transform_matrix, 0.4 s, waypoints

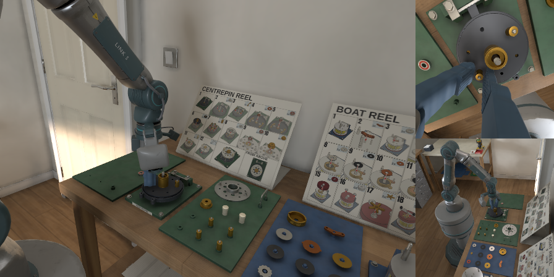R 239 -326 53, -4 1 -100, -99 12 4, 18. Base. Camera -368 -244 431, 86 -35 -37, -35 -93 7
matrix: -0.122 -0.992 -0.042 0.239 -0.992 0.122 0.009 -0.326 -0.004 0.042 -0.999 0.053; gripper: 0.018
base: 0.000 0.000 0.000

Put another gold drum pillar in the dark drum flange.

matrix: -0.123 -0.992 -0.042 0.239 -0.992 0.122 0.009 -0.326 -0.004 0.043 -0.999 0.059
